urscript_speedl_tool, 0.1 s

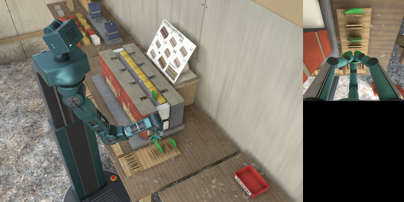R 30 1321 1089, 0 100 0, -7 0 -100, 2, tips 0 -8 152, 7 4 153, -10 6 153. Base. Camera 2245, 0 68 73, 100 0 0

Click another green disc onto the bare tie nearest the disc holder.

speedl(in_tool([0.072, -0.094, -0.193, 0.05, 0.07, 0.28]), a=5)
rq_move(255)
set_thumb([0.000, 0.000, 0.000])
set_index([0.000, 0.000, 0.000])
set_middle([0.000, 0.000, 0.000])
set_base([0.000, 0.000, 0.00])
